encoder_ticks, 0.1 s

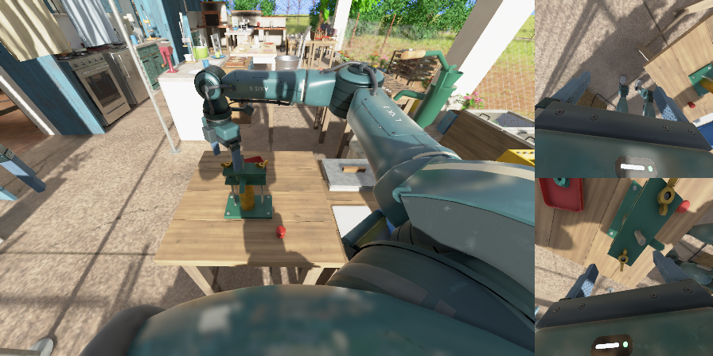R joints 99 38 -96 86 -83 90 128, 522 -196 242, 0 1 -100, -99 -16 0, 96. L joints 109 37 -99 76 104 -97 38, 541 232 329, 0 0 -100, 0 -100 0, 110. Torso joints 418. Base. Head -35 43. Camera 97 -48 570, 59 -42 -69, -58 -82 0
3171,2481,955,3023,1106,3067,3507,96,3293,2471,925,2908,3234,944,2482,110,418,0,0,2048,1647,2542

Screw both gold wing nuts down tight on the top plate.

3196,2484,971,3016,1123,3101,3431,96,3293,2470,925,2908,3234,944,2482,110,418,0,0,2048,1648,2542
